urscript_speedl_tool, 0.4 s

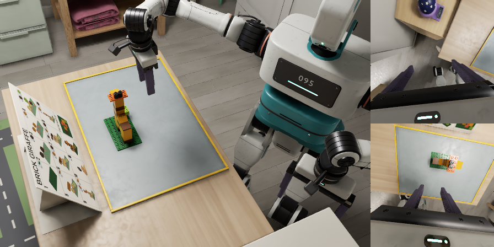R -69 917 914, 9 100 4, -44 0 90, 57. L 370 909 482, 0 100 0, -81 0 58, 128. Base. Camera 1193, 5 77 63, 100 -6 0

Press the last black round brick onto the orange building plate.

speedl(in_tool([-0.066, -0.040, -0.010, 0.00, 0.00, 0.00]), a=5) # right
rq_move(142) # right
speedl(in_tool([0.000, 0.000, 0.000, 0.00, 0.00, 0.00]), a=5) # left
rq_move(0) # left
set_base([0.000, 0.000, 0.000])
